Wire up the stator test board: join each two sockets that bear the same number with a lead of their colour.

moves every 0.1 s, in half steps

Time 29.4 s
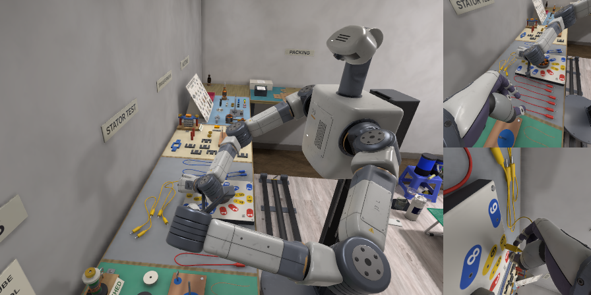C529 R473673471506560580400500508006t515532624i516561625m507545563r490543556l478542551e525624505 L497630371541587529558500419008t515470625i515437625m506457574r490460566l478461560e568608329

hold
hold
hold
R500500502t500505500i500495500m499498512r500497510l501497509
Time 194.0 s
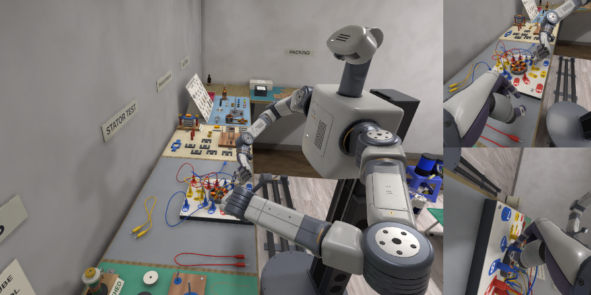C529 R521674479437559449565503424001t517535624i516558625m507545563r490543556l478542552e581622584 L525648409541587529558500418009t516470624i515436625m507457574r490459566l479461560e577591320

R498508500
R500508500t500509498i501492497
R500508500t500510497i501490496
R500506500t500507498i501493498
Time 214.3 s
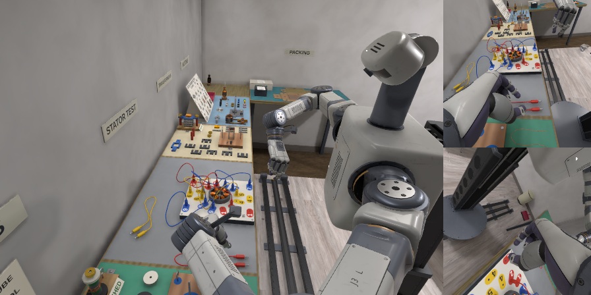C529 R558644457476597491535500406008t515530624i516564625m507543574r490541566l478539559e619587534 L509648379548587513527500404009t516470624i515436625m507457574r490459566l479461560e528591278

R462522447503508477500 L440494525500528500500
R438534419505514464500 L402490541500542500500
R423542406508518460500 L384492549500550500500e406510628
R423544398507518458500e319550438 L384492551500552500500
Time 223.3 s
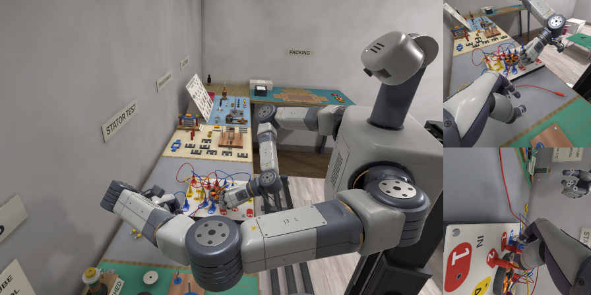C529 R509673447451566558424500436005t516532624i516559625m507545564r490543556l478542551e557605510 L474648393548587487475500403009t516470624i515436625m507457574r490459566l479461560e502595326

R500498502492500493500t499504500i500496500m499499510r500497510l501497509
R501498504485500489500
R503504504487500488500t499502500i500499500
R505514503494500493500t501513496i502486495m500500502r500500502l500501501
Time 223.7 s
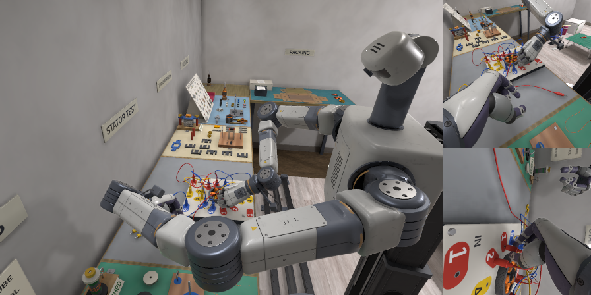C529 R509673447455572553424500436002t515534625i516559626m506544573r490540565l479538559e559603512 L474648393548587487475500403009t516470624i515436625m507457574r490459566l479461560e502595326

R505524503499500494500t503527488i505472486m500500497r500500497l500501498
R505528505t506537480i508463477l501500497
R505528505499502496500t507535481m500500497r500500497l501500497
Rt508535482i508462477m500500497r500500497
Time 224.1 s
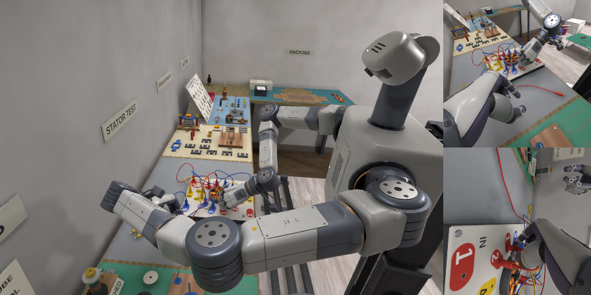C529 R509676447456573553424501436000t513538623i516559625m506544571r490540563l479539557e560605512 L474648393548587487475500403009t516470624i515436625m507457574r490459566l479461560e502595326

R503508504500500498500t507533483i508462478m500500497l501500498e498498498
R502500502502500500500t508533482m500500497r500500497l500500498e494492499
R500492500502500502500 L498500502
R500490498i509462477m500500497r500501497l500500498
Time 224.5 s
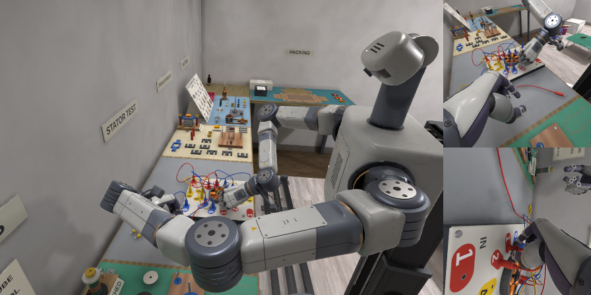C529 R509676447456572553423500436000t514538623i516559625m506544567r490540559l479539554e559604512 L473648393549586487475500403009t516470624i515436625m507457574r490459566l479461560e502595326

R500496500500500500500
R502504502t504526488i506470485
R502500500t501510497i502489497m500500501r500500501
R502494498t500499500i500501500m500500502r500499501l500500501
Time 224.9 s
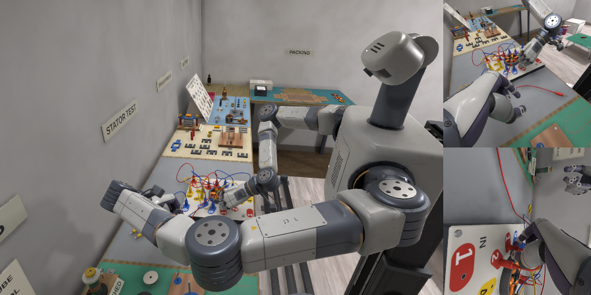C529 R509676447456572553423500436000t515537623i516559625m506544565r490541558l479539553e559604512 L473648393548587487475500403009t516470624i515436625m507457574r490459566l479461560e502595326

R499492496500500502500t500497500i500503500
Rt500496499i500503499
hold
Rt500499500
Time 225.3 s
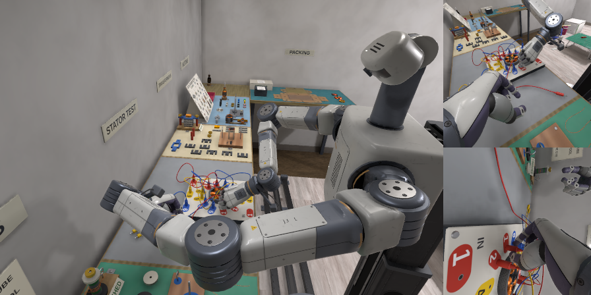C529 R509675446455572553423500436005t515533623i516562625m506544567r490540559l479539554e559604511 L473648393548587487475500403009t516470624i515436625m507457574r490459566l479461560e502595326

Rt500498501m500500502r500500502l500500502
R505494495m500499504l500500503 L513504501500506500500
R515482485i499500500r499501504l500500503 L540508504500516498500
R522458477497498496500m500499504r500500504l501500504 L571512507497526496500
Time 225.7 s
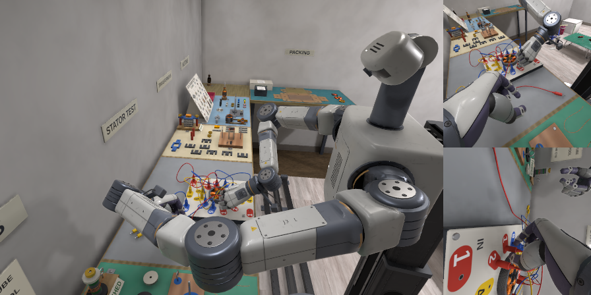C529 R510674446455572553423500436007t515531624i516563625m506543570r490540561l478539556e559604511 L475648393548586486472500404009t516470624i515436625m507457574r490459566l479461560e502596325

R522432477494498493500m500500502r500500504l501500502e493464504 L596516510497534495500
R494406493487498488500t500499500m500500502r500500502l500500502e505428523 L613520513494542493500
R452386514482498481500m500501502r500500502l500500501e520396537 L619526514494546491500
R419390552477498476500e553388556 L617536514494546491500
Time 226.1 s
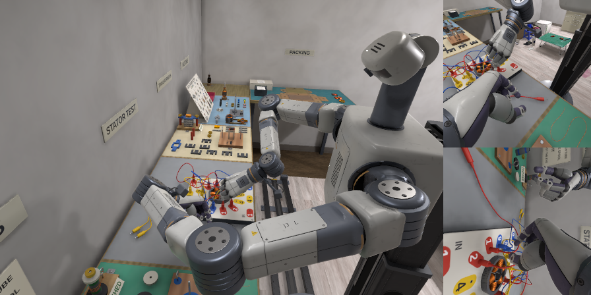C529 R509657443460579547425501434007t515531624i515563625m507543573r490540565l479539559e559592515 L497652395546584470446499416009t516470624i515436625m507457574r490459566l479461560e503598325

R411416592474496475500 L609554512494544491500
R422452625475496477500 L589572506494544493500
R438476642473496477500 L566590500494542493500e506548556
R461490645473498477500 L538590496496534493500e509542551
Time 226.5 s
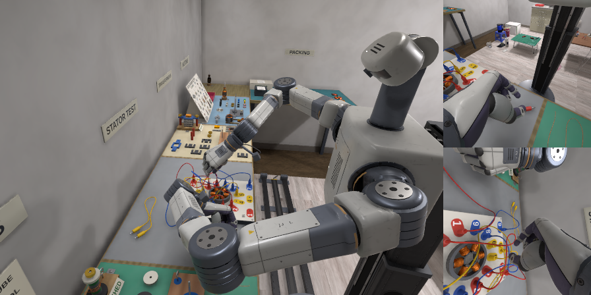C529 R495646464473591532427502432008t515530624i515563625m507544574r490540566l479539559e576577526 L515665396538580454424499435009t516470624i515436625m507457574r490459566l479461560e503606332

R479494643475498479500e572490530 L521576493499520494500
R501496641475498479500e576514529 L511552494500510498500
R525496646475496477500 L505528497
R546498650475494477500
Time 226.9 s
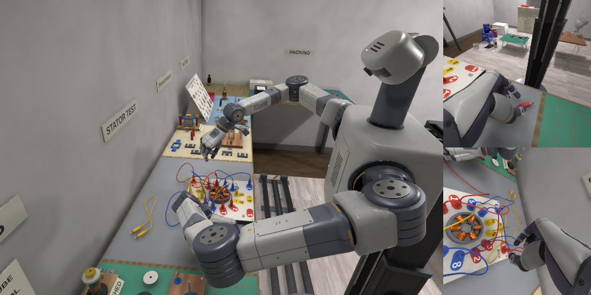C529 R493645488485597518427501432008t515530624i515563625m507544574r490540566l479539559e590578531 L517676394535579449418500443009t516470624i515436625m507457574r490459566l479461560e505611338

R564500648475494479500
R568510631480496482500 L498498500
R560518600485496487500
R542520565492498491500
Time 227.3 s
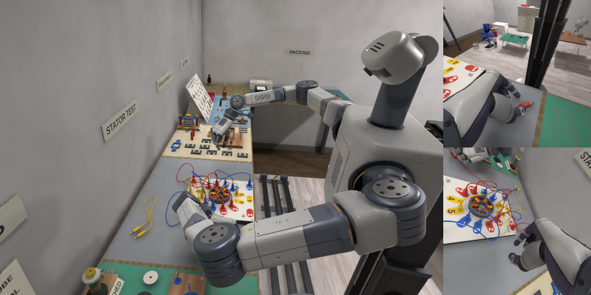C529 R507646517498600501429500429008t515530624i515563625m507544574r490540566l479539559e602583534 L518677395535579449418500443009t516470624i515436625m507457574r490459566l479461560e505611338

R521514530
Re500494502
hold
hold
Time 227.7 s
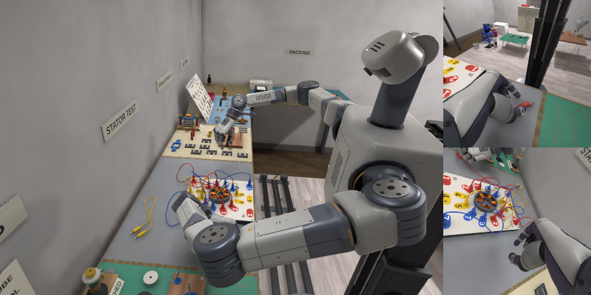C529 R509648521500600500429500429008t515530624i515563625m507544574r490540566l479539559e603582534 L517677394535579449418500443009t516470624i515436625m507457574r490459566l479461560e505611338

hold
L506516491
L513532483
L512540481
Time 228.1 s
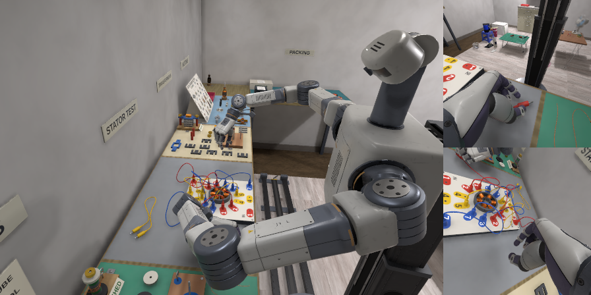C529 R509648521500600500429500429008t515530624i515563625m507544574r490540566l479539559e603582534 L518680393535579449418500443009t516470624i515436625m507457574r490459566l479461560e505612336

L508532488t499496500i500505500
L503520495
L502512500i500505500
Lt500496500i501505500
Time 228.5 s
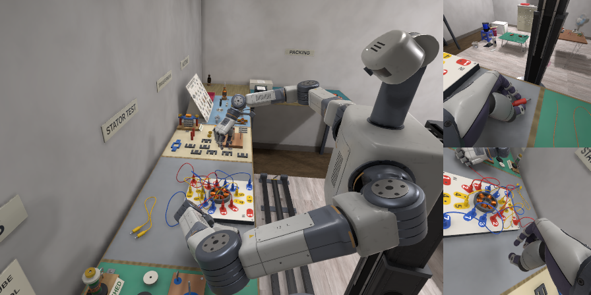C529 R509648521500600500429500429008t515530624i515563625m507544574r490540566l479539559e603582534 L519684391535579449418500443004t516468624i516441625m507457574r490459566l479461560e506615336

Lt499496500i501505500
Lt498497500
Lt499494498i501506498m500500499l500500499
Lt499488496i501512495m500500497r500500497l500500497
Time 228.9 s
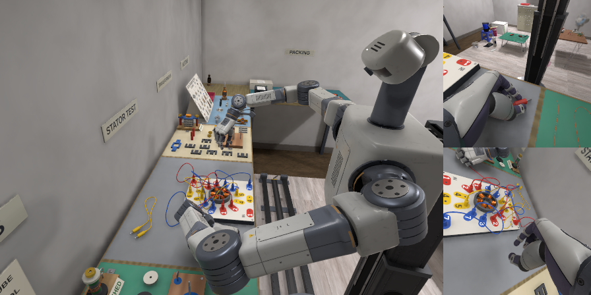C529 R509648521500600500429500429008t515530624i515563625m507544574r490540566l479539559e603582534 L519684392535579449418500443002t517467625i516443626m507457574r490459566l479461560e506615336

L502496500502500502500t500482493i503516492l501500497
L502478502505500503500i503515494m500500497r500500497
L503454505512500510500t500482494i503516494m500500497r500500497l501499497
L506434507527498521500t501489497i501512496m500500497e489454439
